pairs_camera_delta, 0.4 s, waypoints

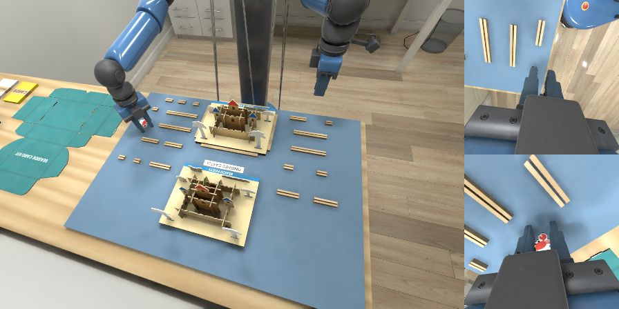R -314 -104 779, 9 53 85, -75 60 -29, 26. L 257 -192 629, 9 53 84, 27 -83 49, 15. Base. Camera 1421, -9 -52 -85

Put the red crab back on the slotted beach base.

R: position x=+1 y=-5 z=-5 rotation rx=+0.1 ry=+0.2 rz=-0.1 grip=+1 | L: position x=+0 y=+0 z=+0 | base forward=+0 left=+0 turn_left=+0.0
